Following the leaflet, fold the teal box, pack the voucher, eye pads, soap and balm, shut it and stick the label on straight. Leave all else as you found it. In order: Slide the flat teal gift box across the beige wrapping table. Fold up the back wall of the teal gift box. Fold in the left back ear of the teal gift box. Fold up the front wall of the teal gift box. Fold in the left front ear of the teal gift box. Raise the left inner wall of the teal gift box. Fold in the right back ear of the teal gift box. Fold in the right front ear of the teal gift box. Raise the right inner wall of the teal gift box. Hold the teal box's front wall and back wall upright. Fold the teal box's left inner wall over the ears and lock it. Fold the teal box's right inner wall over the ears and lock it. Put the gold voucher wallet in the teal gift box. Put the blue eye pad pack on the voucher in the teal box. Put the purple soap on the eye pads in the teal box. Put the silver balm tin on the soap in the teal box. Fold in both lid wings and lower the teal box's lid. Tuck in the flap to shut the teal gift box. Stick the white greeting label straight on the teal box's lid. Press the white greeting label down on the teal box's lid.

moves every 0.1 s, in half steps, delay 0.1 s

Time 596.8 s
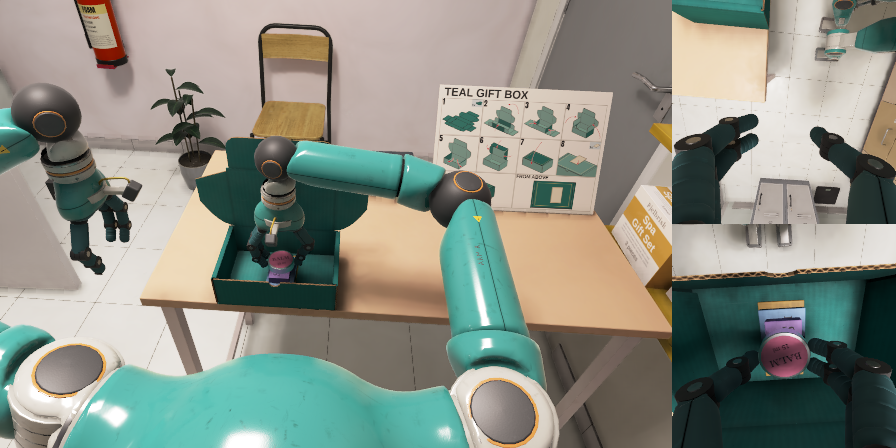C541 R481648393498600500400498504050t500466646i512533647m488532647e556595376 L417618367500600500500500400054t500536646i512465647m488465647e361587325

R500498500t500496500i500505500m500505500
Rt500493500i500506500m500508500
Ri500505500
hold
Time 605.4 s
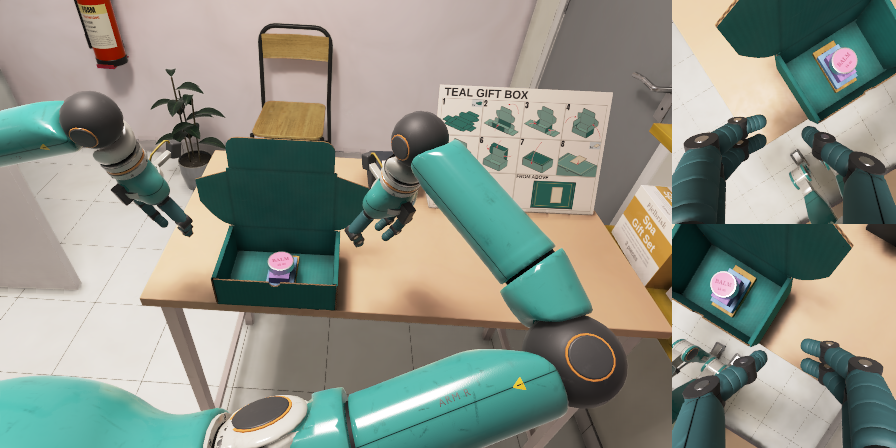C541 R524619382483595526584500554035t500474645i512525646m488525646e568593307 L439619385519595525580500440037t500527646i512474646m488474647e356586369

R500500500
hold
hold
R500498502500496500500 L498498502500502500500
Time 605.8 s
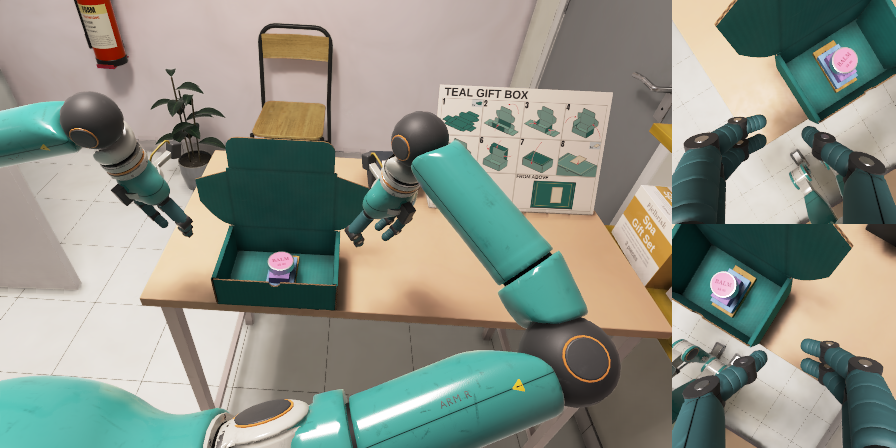C541 R524619382483595526584500554035t500474645i512525646m488525646e568594307 L439619385518595525580500440037t500527646i512474646m488474647e356586369

R509492516504480496500 L491492516506520502500
R517484531510462492500 L485486531510538504500
R520480537512454493500 L480482539512546507500
R522480537512454493500 L480482539514548505500
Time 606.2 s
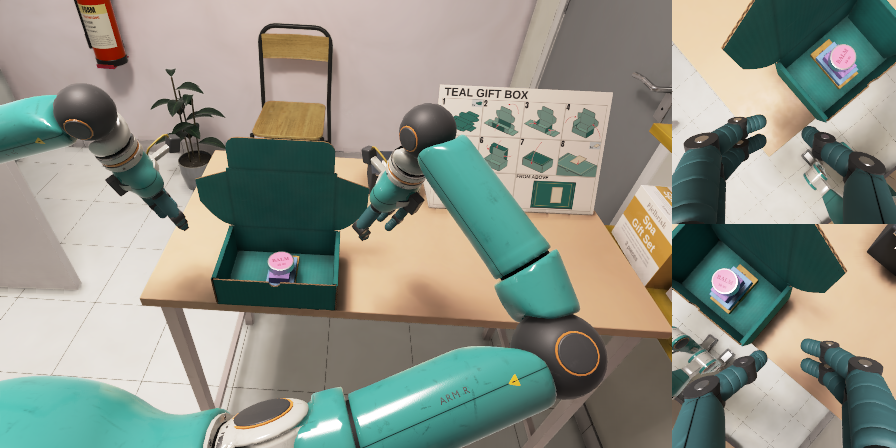C541 R526617387480594528569493572035t500474645i512525646m488525646e568598312 L436616390521594526564507423037t500527646i512474646m488474647e353587368

R522480537512454495500 L480482537514548503500
R522480537514452495500 L480482537514548503500
R518480537516452497500 L484482539516546503500
R512478539516454497500e487506533 L490480542518546501500
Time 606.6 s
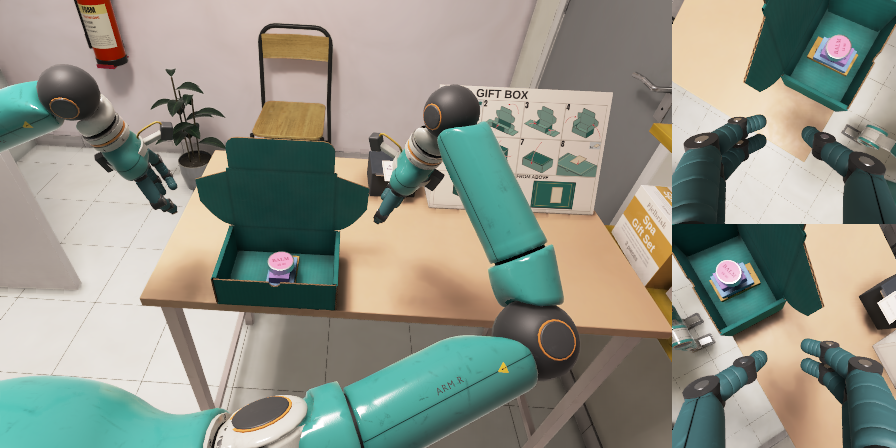C541 R531612395473592529540483590035t500474645i512525646m488525646e566602320 L432612399529592527533517407037t500527646i512474646m488474647e349589367

R498474544518454495500e482498537 L506476544518546501500
R482472547520456495500t500501500 L520472545520544501500t500499500m500501500
R472480543518464497500t500501500 L530480541520538501500i500501500
R468494537514472499500t500502500i500497500m500498500 L534494536518530501500t500497500i500503500m500503500
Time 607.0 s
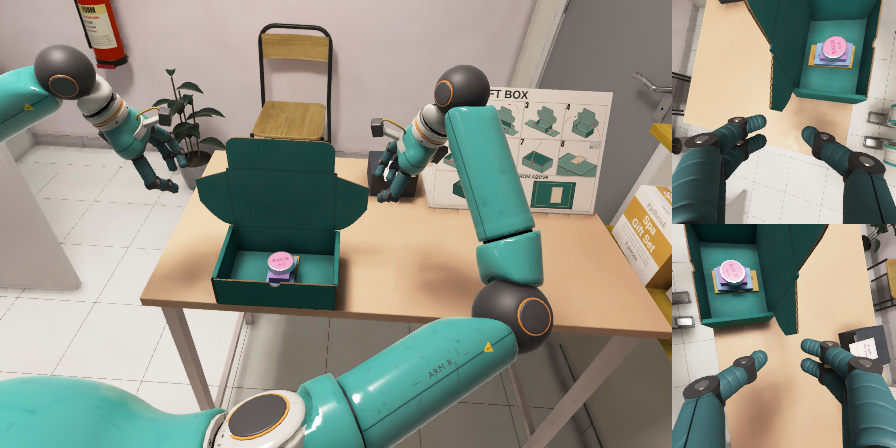C541 R528607404465588532509470595034t500474645i512525646m488525646e561603329 L436607408537588529502530405036t500527646i512474646m488474647e351590368

R469512527510482498500t500504499i500497499m500497499 L535512524510518500500t500495499
R471528515t500503500i500497500m500498500 L529530513504508500500t500497500m500503500
R476538509502498500500t500504500i500496500m500496500 L526538507502504500500t500495500i500504500m500505500
R478538507t500504501 L522536505t500496500i500504500m500505500
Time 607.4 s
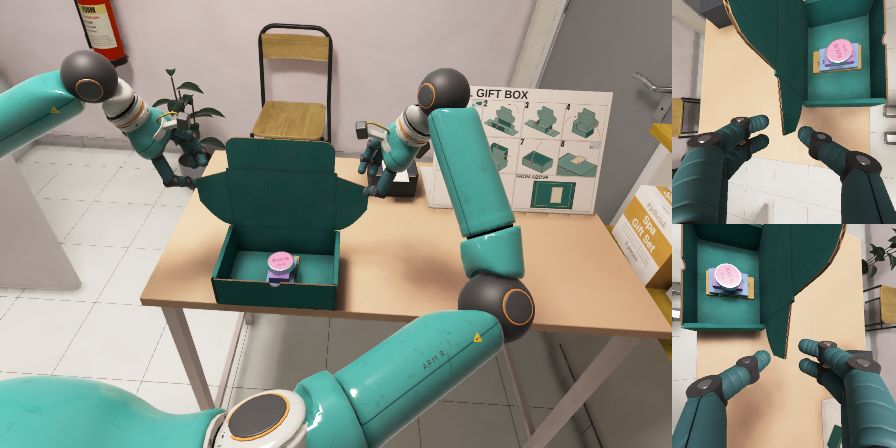C541 R521612409463587533501465594028t500478645i512522646m488523646e560606332 L442612412539587530493535407028t500523645i512477646m488478647e356593370

R482532505t500504500i500496500m500496500 L518532503t500495500i500504500m500505500
R488526505t500505500i500496500m500496500 L514528503t500495500i500504500m500505500
R494516504t500505500i500496500m500496500 L508516502t500495500i500504500m500505500
Rt500505500i500496500m500496500 Lt500495500i500504500m500505500
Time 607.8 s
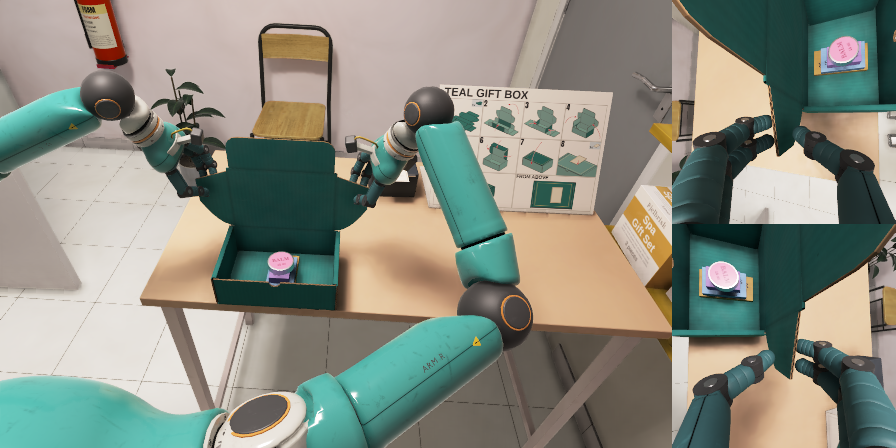C541 R519618410463587533501465594018t500483645i512518646m488518646e560609332 L446617413540587530493535407017t500516645i512482646m488484647e357596371

Rt500505500i500496500m500496500 L500500500t500495500i500504500m500505500
Rt500505500i500496500m500496500 Lt500495500i500504500m500505500
Rt500505500i500496500m500496500 Lt500495500i500504500m500505500
R500500498498502500500t500505500i500496500m500496500 L500500500498496500500t500495500i500504500m500505500
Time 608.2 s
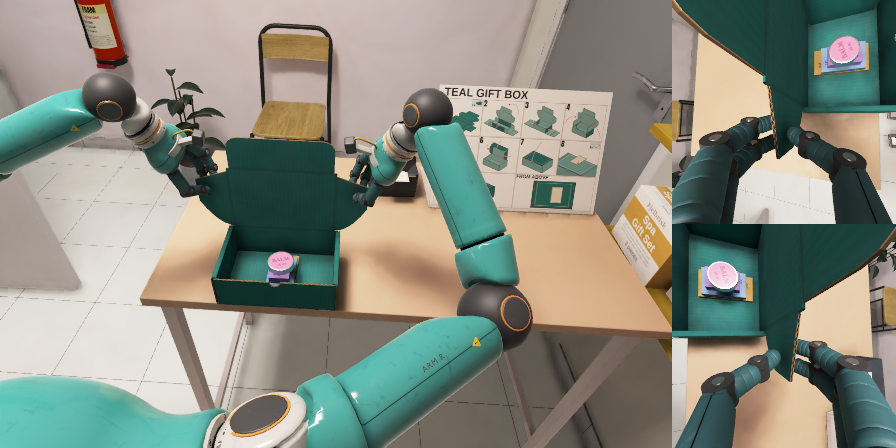C541 R518618410463587533501465594007t500489645i512514646m488513646e560609332 L446617413540587530493535407006t500511645i512486646m488489647e357596371

R498500498494518500500t500505500i500500501m500496500 L500500498494482500500t500495500i500505500m500505500
R498500496488532501500t500504500i500501500m500496500 L502500496488466499500t500501500i500505500m500505500
R496500496486540503500t500499500m500496501 L504498496486460499500t500501500i500505500m500501500
R496500500486542503500t500506497i500493498m500495498 L504500498484458499500t500488494i500507497m500510495
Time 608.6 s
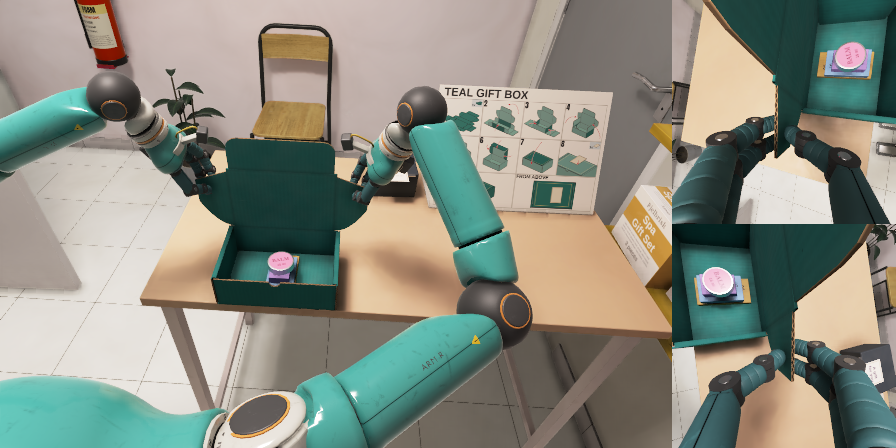C541 R518618409469589533521472594003t500493646i512514647m488511647e560607332 L446617412534589531513528405002t500510646i512491647m488492648e360594371

R494500502486542505500t500518490i500484494m500486493 L506500500484458497500t500475486i500515492m500518490
R492500504486540507500t500529481i500476488m500478487 L508500502486458495500t500468479i500520488m500526485
R492500504488540507500t500528481i500479489m500475486 L510500504486458493500t500470480e520484499
R490500506488542509500i500479489m500474486 L512498505486460491500t500471481m500527485e520484499
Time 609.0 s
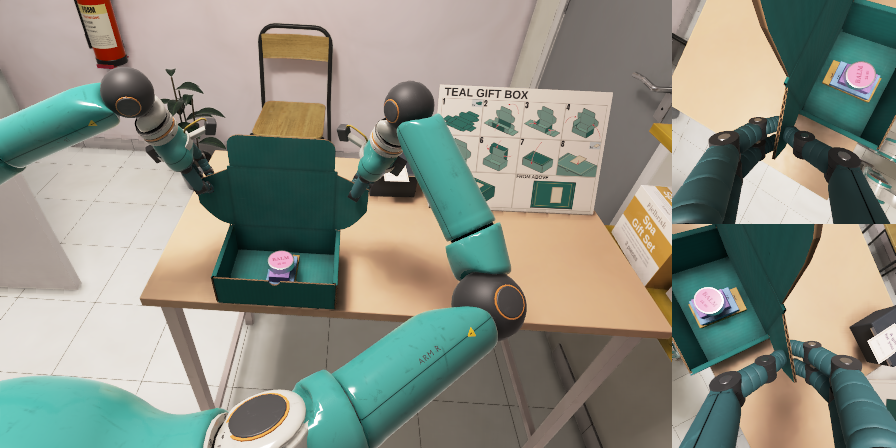C541 R517618410476592532549484585000t500496644i512508645m488511646e558606335 L447618413527592530543517411000t500506644i512493645m488491647e365591372

R488500507487542511500 L512498507488458491500t500472482e522494501
R487500511489540512500t500526483 L514500509488458491500i500520489e522500501
R485500511489540512500 L516500511488458489500e524498501
R483502513491542514500 L516502511489458487500e520498501
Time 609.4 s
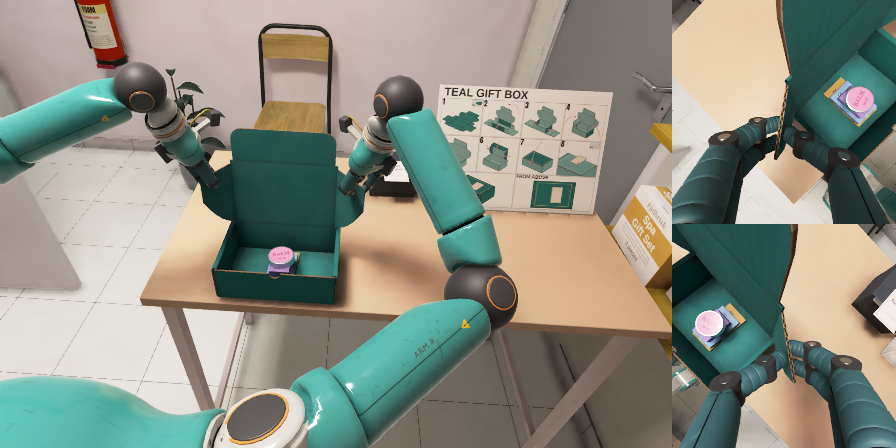C541 R515617411479593531574495567000t500496644i512509646m488510646e556606338 L449617414523593529569506428000t500506644i512493645m488492646e370590372

R483502513493542516500 L518502511491460486500
R483502513495540516500 L518502511495460484500
R483504513495540516500i500478488m500477488 L517504513497458484500
R483504515497540518500 L517504513497458484500m500524487
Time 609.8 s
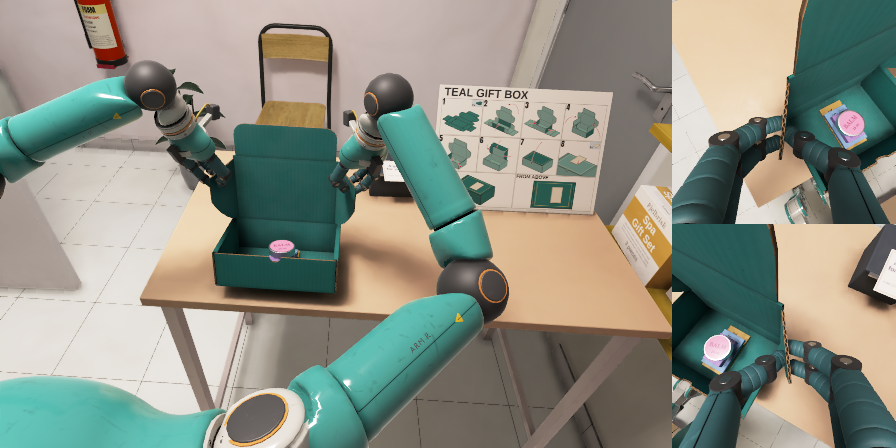C541 R512618414479592532591506541000t500495644i512509646m488509645e554606341 L452617416523592531588494452000t500507645i512493645m488493646e373589372

R483504515501542518500e502504498 L517504513499458482500
R483504513503542518500e506502492 L517504513501458482500
R483502513503540518500m500478490 L518502511503458482500
R483504513505540518500 L518504511503458482500
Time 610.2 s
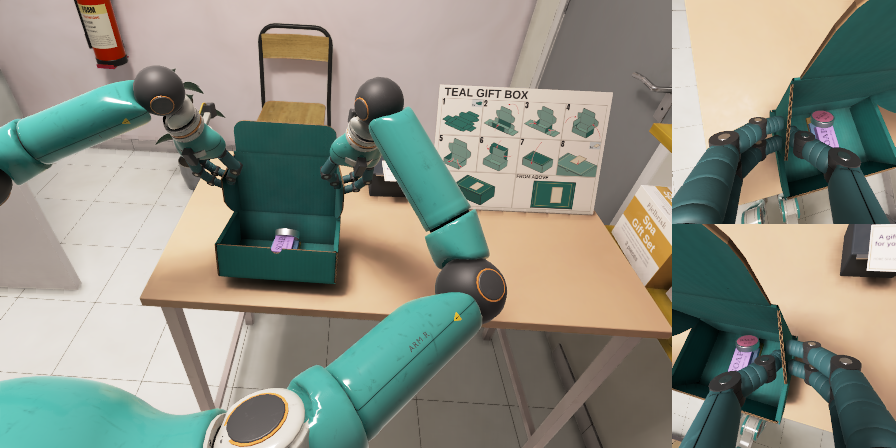C541 R509618416479590539598518512000t500495645i512508645m488509644e554606340 L455617419523590537597482481000t500507645i512494645m488493645e375590372

R483506511505542516500t500528481i500480489 L518504511503458484500
R486504507507540516500 L516504507505460486500t500470480i500519490m500523488
R490512490510526510500 L511510488508474490500
R495522474512510503500 L503520472512488495500
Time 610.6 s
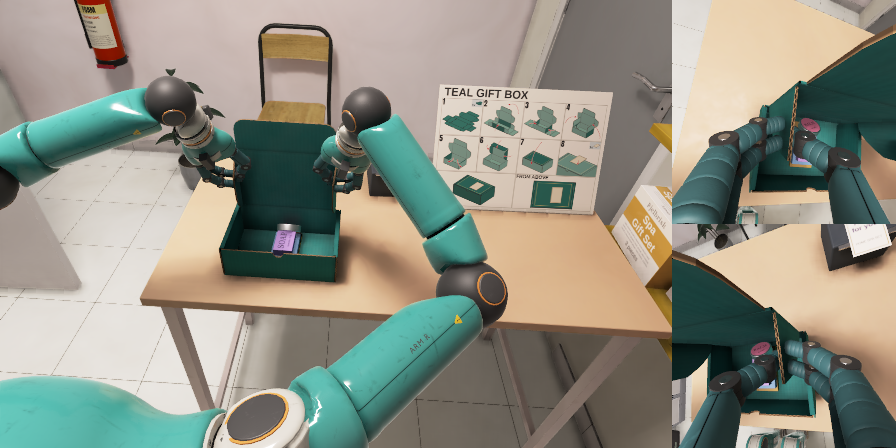C541 R506618417482586548595527487000t500494645i512507645m488509645e556608338 L458618419521586546596473506000t500507645i512494645m488493645e377590372

R497528466514504499500 L499526466516496499500
R499534468516502501500 L499532466516498501500
R501540470516500503500i500482491 L499538468516498499500i500517491
R501544472516498503500 L497542472514502497500
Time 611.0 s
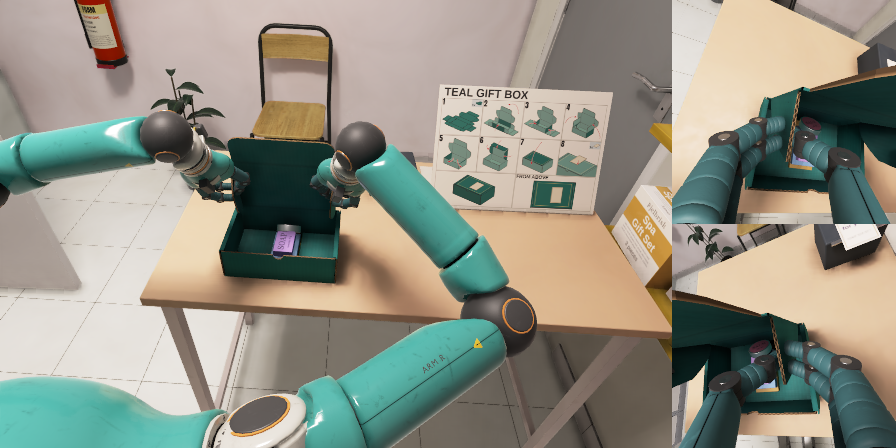C541 R506623409484579559595529488000t500494645i512507644m488510645e563609327 L458623412520579558596471506000t500507645i512495644m488493646e373592372

R503548476514494505500 L495546476514506495500
R505552480512492505500 L495548478512506495500t500470479i500516493m500525486
R505554484512494505500i500483493m500476487e521470431 L495550480512504497500
R503552486512496507500 L497548482510504496500
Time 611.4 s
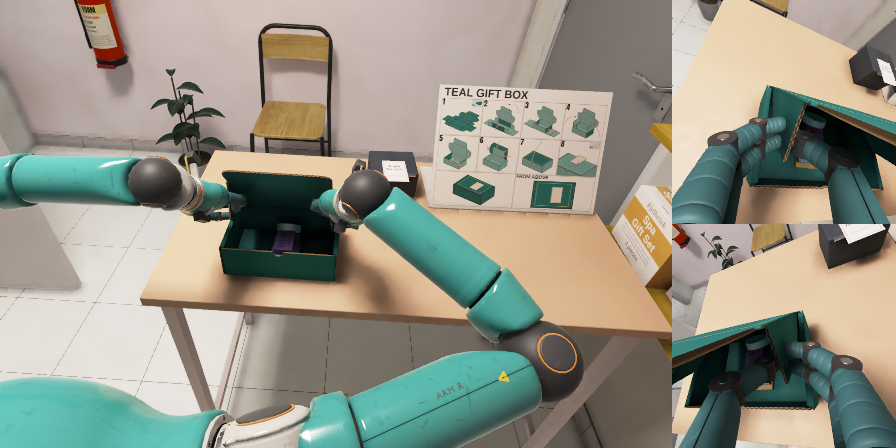C541 R507631404480570569595532495000t500494645i512506643m488510646e569604311 L457631407525570567594467499000t500507645i512495643m488491647e368597373

R500538490 L496534492504502496500i500514495m500527485
R500522498498498502500 L498520500
hold
Ri500484494m500475486
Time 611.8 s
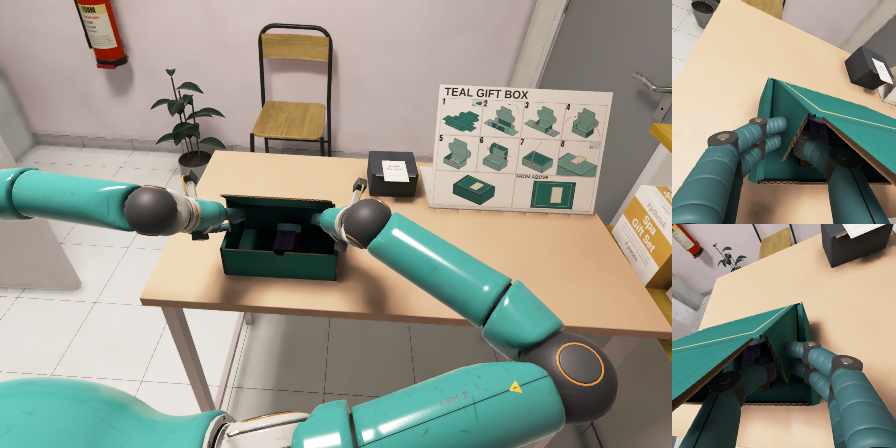C541 R507634403478566572594534497000t500494645i512507643m488510646e570600306 L457634405527566570594466496000t500507645i512495643m488491647e367600373

hold
Lt500476485i500510497m500522488
L498508502t500491496i500504499m500508497
Lt500501500i500499500m500499500
Rt500529480i500485495m500474485 Lt500502500i500498500m500498500
L500506502t500502500i500496501m500497500
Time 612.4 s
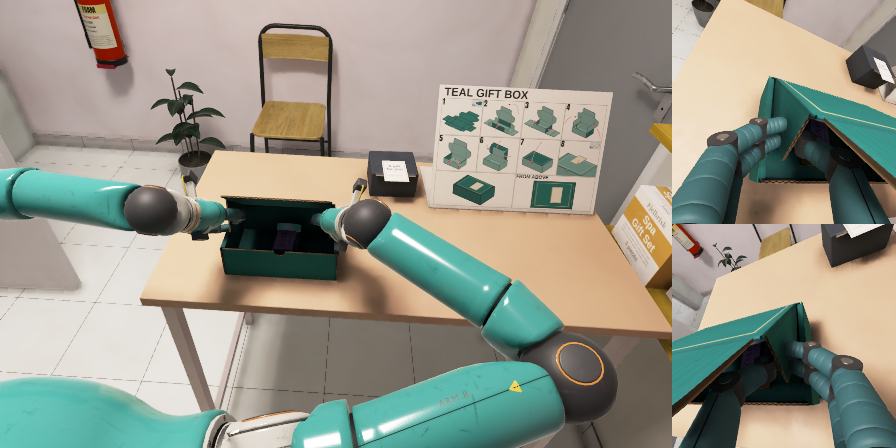C541 R507634403478566572594534497000t500494645i512507643m488510646e570600306 L457634405527567569594466497001t500510646i512495642m488489648e366600373

L500504500t500503499i500495501m500496499
Lt500514499i500483503m500487499
Lt500520500i500473503m500477498
L498498496t500504500i500491503m500491499
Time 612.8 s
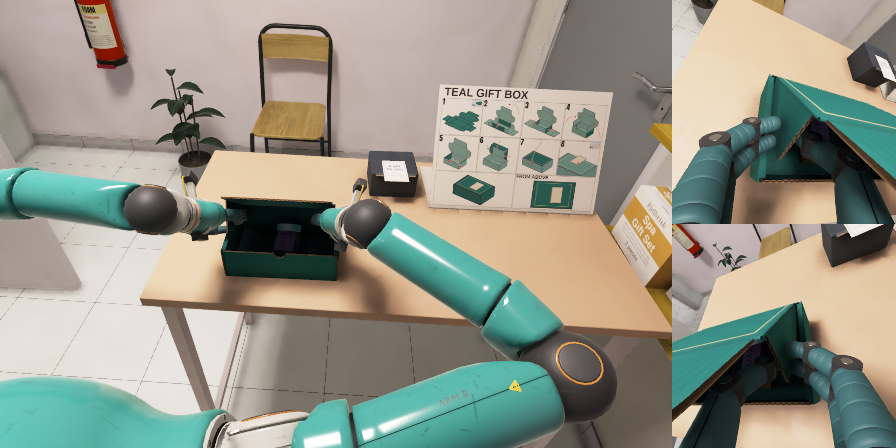C541 R507634403478566572594534497000t500494645i512507643m488510646e570600306 L457635405527568568594466497026t500522645i512480645m488478647e366600373

L491484468500500502500t500505500i500492501m500494499
Ri500486496 L483468439498502504500t500503500i500497500
L471462439494504510500i500498500m500500501
L462462454489504518500t500499500i500503500m500503500
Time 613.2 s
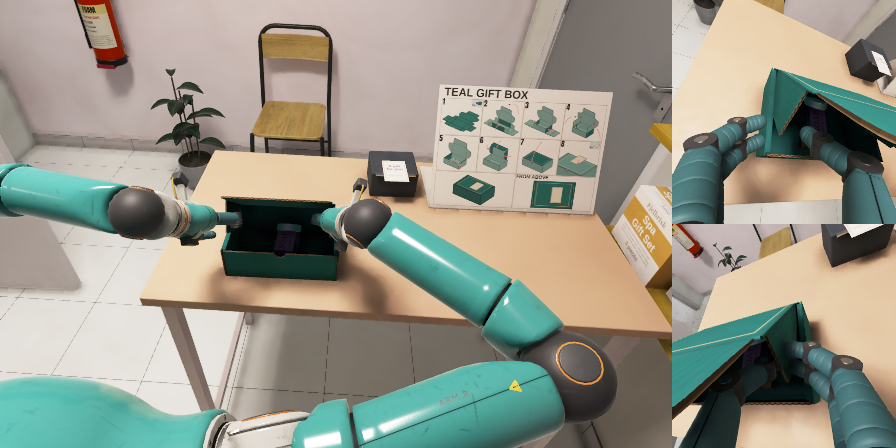C541 R507634403478566572594534497000t500494645i512507643m488510646e570600306 L453629394526570567595469496038t500527646i512472646m488472646e365595372

L459460472483504523500m500504500
L461456486479506525500t500495500i500504500m500505500
Ri500487496m500473484 L472450501475506523500t500495500i500504500m500504500
L485442511471504521500t500495500i500504500m500504500
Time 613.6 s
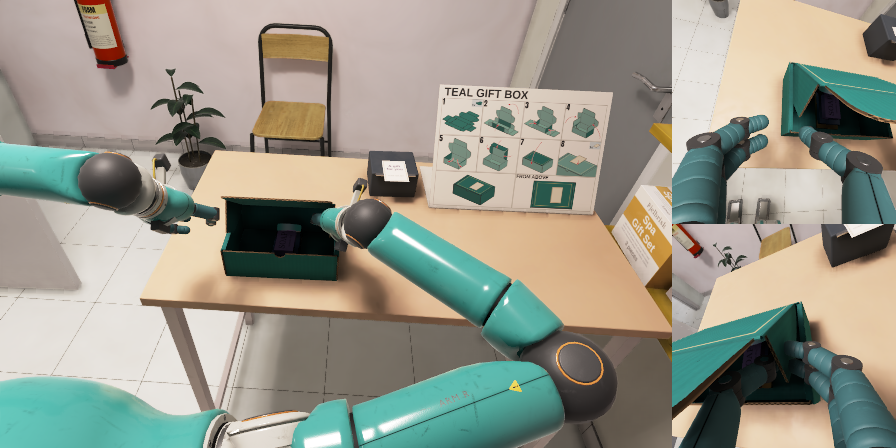C541 R507634403478566572594534497000t500494645i512507643m488510646e570600306 L445620390515582555599485496029t500523645i512477646m488477646e363587370

L503434520469504519500t500495500i500504500m500504500e537450488
L513430527469504517500t500495500i500504500m500504500e545436480
L523432525469502513500t500495500i500504500m500504500e559436477
Ri500488497 L533440523472500511500t500495500i500504500m500504500e571446475
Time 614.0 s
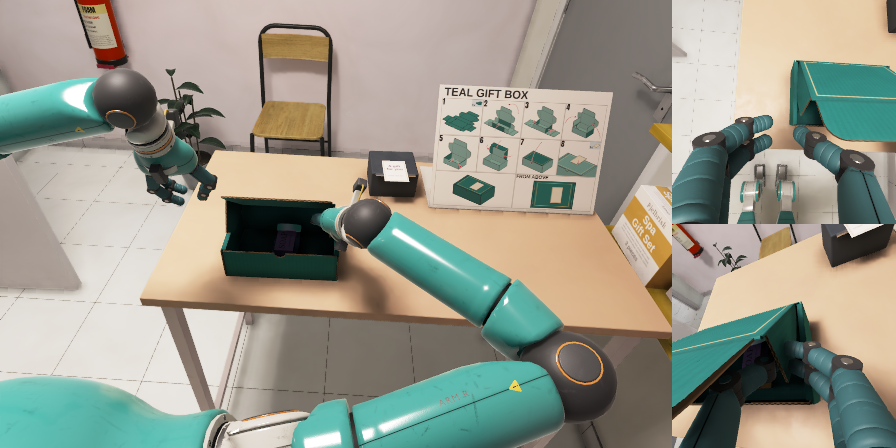C541 R507634403478566572594534497000t500494645i512507643m488510646e570600306 L446605394505594534600496495018t500517645i512482646m488481646e373574366

L549458518478500507500i500504500m500504500e585464478
L566474513484500503500i500504500m500504500
L580488507490500502500i500504500m500504500
L588498504494500502500t500497499i500501500m500501500
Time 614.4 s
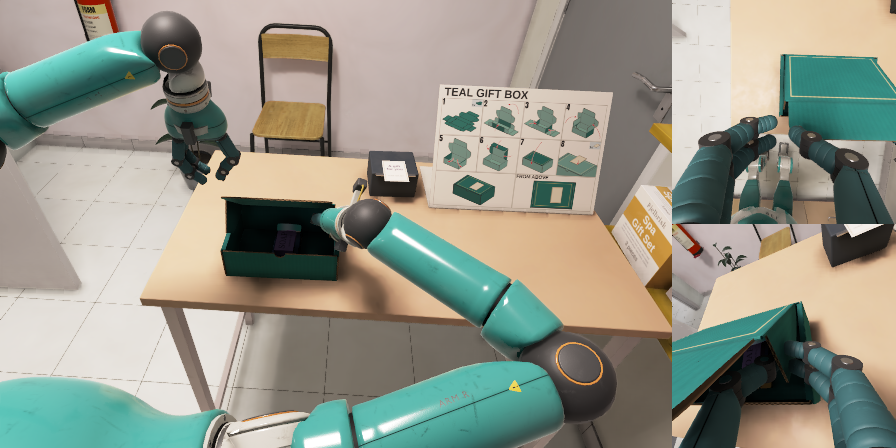C541 R507634403478566572594534497000t500494645i512507643m488510646e570600306 L460599396501598520600500495010t500513645i512486646m488486646e393569361

Ri500488498m500472483 L578508497496500502500t500492497i500504498m500504498
L562512493496498500500t500499500i500501500m500501500
L540516490t500497499i500503499m500504499
Rt500523486i500492499m500478488 L523522485500500498500t500495498i500505499m500506499
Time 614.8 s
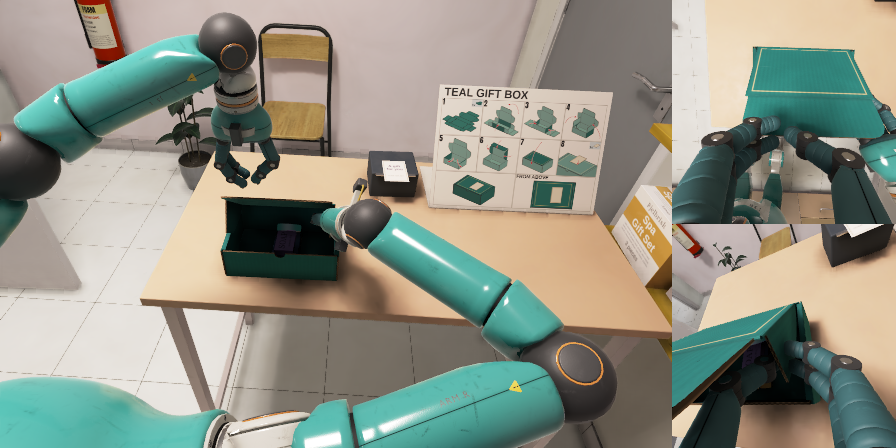C541 R507634403478566572594534497000t500494645i512507644m488510646e570600306 L474601394500599517600501496004t500510644i512489646m488488646e410571356

R502510500t500508496i500497500m500492497 L511526482t500503501i500500501m500500501
R502508500t500499500i500501500m500501500 L507524482t500505502
Rt500498500i500502500m500502500 L507516488
R502506500t500498500i500504501m500504500
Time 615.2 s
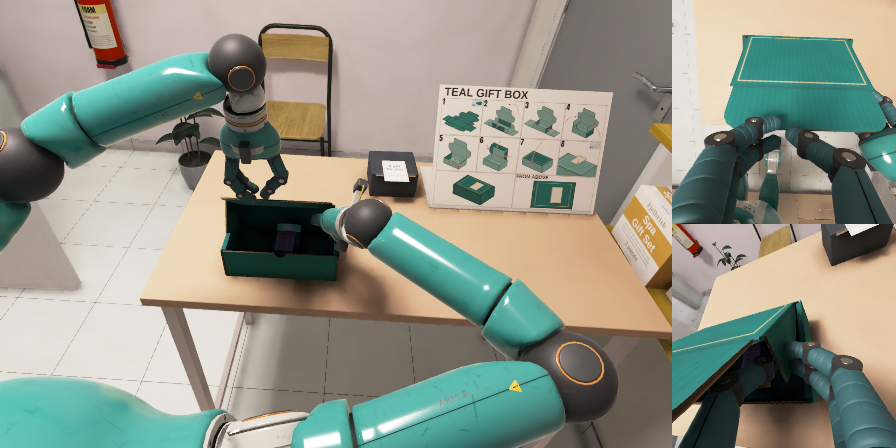C541 R507634403478567571594534497001t500492646i512507643m488512647e570599306 L476605390501598518600500496006t500512645i512489646m488489646e408573358

R500504498t500497500i500505501m500504500
R500502498t500485500i500517503m500513500 Lt500502500i500499500
Rt500479500i500527502m500521499
R502500496i500521502m500521499
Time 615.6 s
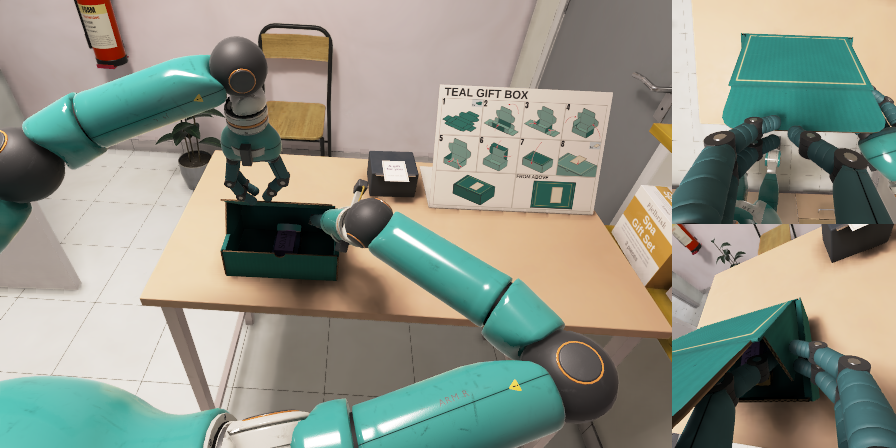C541 R507635403478567570594534497027t500479646i512522646m488524647e570599305 L476606390501598517600500496008t500513645i512488646m488489647e408573358

R503496486i500508501m500510499
R501494474m500499500 Lt500500501
R499494468498498500500i500497500e452358452
R501492468i500498500m500496501 L498500500
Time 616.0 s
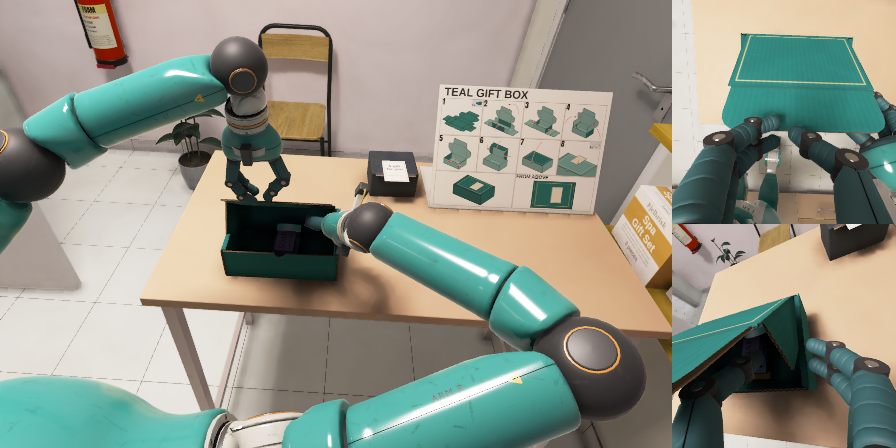C541 R507634398478568570594534497045t500470645i512530647m488532646e564578298 L476605390501598517600500496008t500513646i512488646m488489647e408572358

R505492470
R513492469498498500500t500497500i500502500m500501500
R537486468494492498500e488478445
R557478476490486496500t500495500i500505500m500505500e506508448
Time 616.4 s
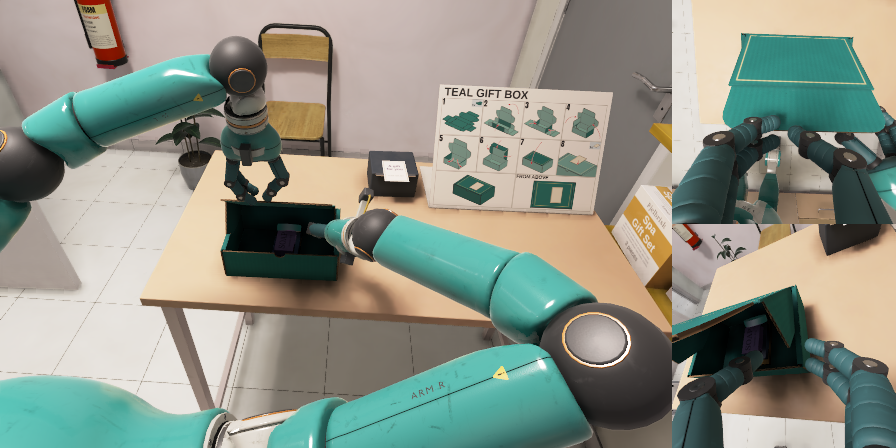C541 R511631391476569568594533499046t500468645i512531646m488531647e559568288 L475605390501598517600500496008t500513646i512488646m488489647e408572358

R568476501488478497500t500496500
R561478527486470499500t500495500i500506500m500505500 Lt500500499
R534474556486466503500t500496500m500504500
R507472574488466505500t500495500i500505500m500505500
